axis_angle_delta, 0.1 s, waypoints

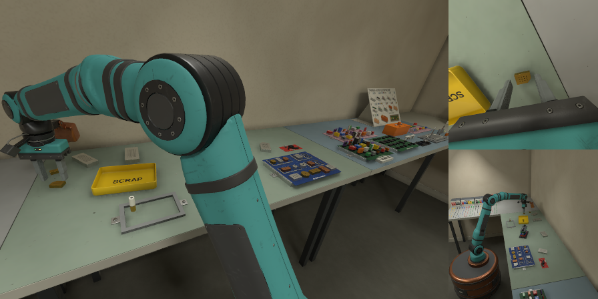R 816 294 38, 0 0 -100, 52 85 -1, 47. Base. Camera 80 245 436, 67 -60 -44, -64 -77 8

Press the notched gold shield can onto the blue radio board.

position: 0.1 0.0 -0.1; rotation: 0.25 0.53 0.81 0.3; gripper: 4.6
base: 0.0 -0.1 0.0
